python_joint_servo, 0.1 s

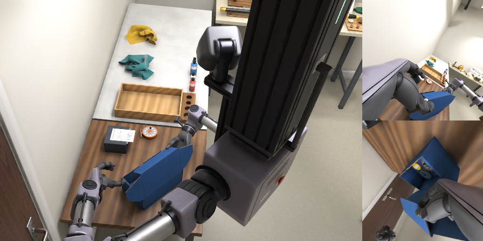R joints 14 14 73 93 -104 92, 430 -122 197, -9 88 46, -18 44 -88, 0, tips 18 38 125, 21 53 125, 5 46 122, -12 43 56, -28 40 51. L joints -20 99 132 158 -15 -10, 379 217 412, -16 -85 -50, -98 19 0, 61, tips 15 -8 124, 24 -85 126, 5 -84 125, -11 -40 66, -27 -37 60. Torso joints 762. Base. Camera -256 712 1562, 41 -54 -73, -76 -65 6
right.servo_j([0.240, 0.236, 1.275, 1.620, -1.810, 1.605])
right.gripper.move(0.000)
right.move_thumb(0.018, 0.038, 0.125)
right.move_index(0.021, 0.053, 0.125)
right.move_middle(0.005, 0.046, 0.122)
right.move_ring(-0.012, 0.043, 0.056)
right.move_little(-0.028, 0.040, 0.051)
left.servo_j([-0.344, 1.730, 2.296, 2.761, -0.255, -0.176])
left.gripper.move(0.061)
left.move_thumb(0.015, -0.008, 0.124)
left.move_index(0.024, -0.085, 0.126)
left.move_middle(0.005, -0.084, 0.125)
left.move_ring(-0.011, -0.040, 0.066)
left.move_little(-0.027, -0.037, 0.060)
torso.move(0.762)
base.move(0.000, 0.000, 0.000)

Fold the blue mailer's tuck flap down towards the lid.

right.servo_j([0.224, 0.244, 1.340, 1.600, -1.790, 1.571])
right.move_thumb(0.018, 0.065, 0.113)
right.move_index(0.020, 0.041, 0.120)
right.move_middle(0.005, 0.041, 0.119)
right.move_little(-0.027, 0.039, 0.052)
left.servo_j([-0.356, 1.696, 2.310, 2.655, -0.247, -0.099])
left.gripper.move(0.060)
left.move_thumb(0.015, -0.009, 0.124)
left.move_index(0.024, -0.084, 0.125)
